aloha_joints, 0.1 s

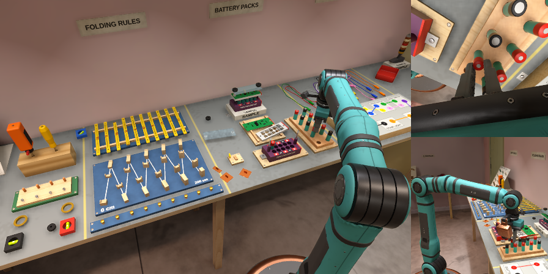R joints 57 -3 103 0 81 102, 364 -473 76, 0 0 -100, 35 -94 0, 16. Camera 63 454 809, 54 -51 -67, -69 -72 -2
[1.001, -0.056, 1.790, 0.000, 1.407, 1.779, 0.15]

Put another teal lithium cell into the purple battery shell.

[1.002, -0.056, 1.783, -0.001, 1.415, 1.779, 0.08]
